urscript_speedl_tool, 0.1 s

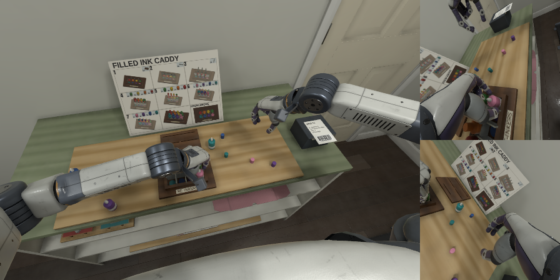R 181 483 430, 0 100 0, -61 0 79, 40, tips 15 19 125, 23 74 125, 6 74 125, -10 40 66, -22 39 59. L -36 580 303, 0 100 0, -62 0 -79, 21, tips 15 -22 124, 15 -73 126, 7 -44 72, -10 -40 62, -21 -40 57. Base. Camera 1448, 0 80 60, 100 0 0

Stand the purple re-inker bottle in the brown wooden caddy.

speedl(in_tool([0.000, 0.000, 0.000, 0.00, 0.00, 0.00]), a=5) # right
rq_move(150) # right
set_thumb([0.000, 0.000, 0.000]) # right
set_index([0.000, 0.000, 0.000]) # right
set_middle([0.000, 0.000, 0.000]) # right
set_ring([0.000, 0.000, 0.000]) # right
set_little([0.000, 0.000, 0.000]) # right
speedl(in_tool([0.000, 0.000, 0.000, 0.00, 0.00, 0.00]), a=5) # left
rq_move(202) # left
set_thumb([0.000, 0.000, 0.000]) # left
set_index([0.000, 0.000, 0.000]) # left
set_middle([0.000, 0.000, 0.000]) # left
set_ring([0.000, 0.000, 0.000]) # left
set_little([0.000, 0.000, 0.000]) # left
set_base([0.000, 0.000, 0.00])
